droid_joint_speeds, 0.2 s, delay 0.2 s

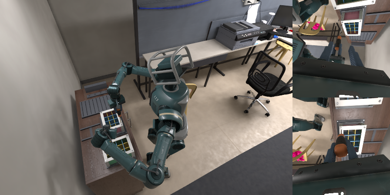R joints 100 6 -82 91 100 -99 -39, 391 51 1091, 0 -2 -100, 81 59 -1, 29. L joints 109 78 -91 106 -43 82 -58, 389 258 1161, 1 -71 -71, 100 1 0, 46. Torso joints 419. Base. Camera 141 758 1975, 4 -69 -72, -100 -6 -1

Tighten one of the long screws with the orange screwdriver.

[-0.11, 0.00, 0.13, 0.03, -0.12, -0.09, -2.19, 1.00, 0.00, 0.00, 0.00, 0.00, 0.00, 0.00, 0.00, 0.59, -0.001, 0.000, 0.000, 0.00]
